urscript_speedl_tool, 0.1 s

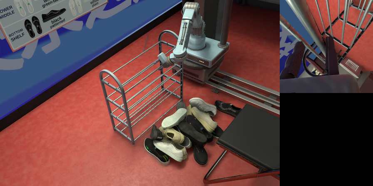R 23 1080 1425, -71 67 20, 54 71 -46, 40. Base. Camera 1593, -7 67 74, 99 10 0

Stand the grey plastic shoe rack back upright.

speedl(in_tool([0.007, 0.057, -0.002, 0.00, 0.00, 0.00]), a=5)
rq_move(113)
set_base([0.000, 0.000, 0.00])
